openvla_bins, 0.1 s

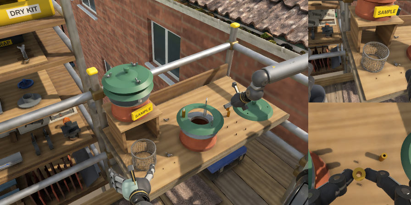R 415 16 1345, -21 27 94, 89 -34 30, 11, tips 0 -16 144, 23 89 140, 0 12 146, -23 79 145. L -79 252 879, -21 -24 95, 97 -18 17, 126, tips 0 76 145, 23 -74 147, 0 -74 147, -23 -74 147. Base. Camera 1052, -4 -77 -63

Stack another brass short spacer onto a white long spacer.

116 119 117 128 126 127 0 128 128 128 128 128 128 128 128 128 128 128 128 128 128 128 128 128 128 255 128 128 128 128 128 128 128 128 128 128 128 128 128 128 128
